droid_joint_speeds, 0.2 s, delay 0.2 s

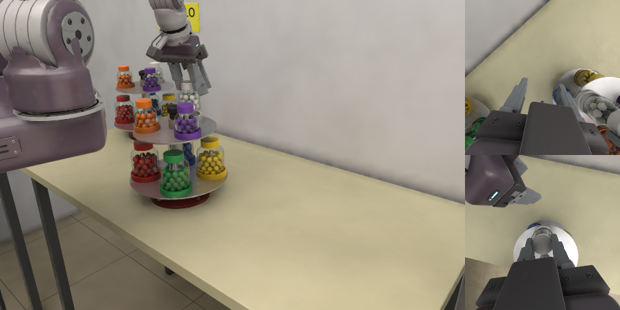R joints -36 21 16 109 0 13 0, 417 71 285, 28 21 -94, 59 -81 0, 36. L joints 3 29 20 99 39 20 -75, 517 161 245, 28 -21 -94, -61 -79 -1, 60. Torso joints 844. Base. Camera -46 -817 493, 52 77 -38, 83 -56 -2

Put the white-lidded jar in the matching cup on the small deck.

[0.00, 0.06, 0.07, 0.02, 0.00, -0.15, 0.00, 0.99, 0.00, 0.00, 0.00, 0.00, 0.00, 0.00, 0.00, 0.36, 0.000, 0.000, 0.000, 0.00]
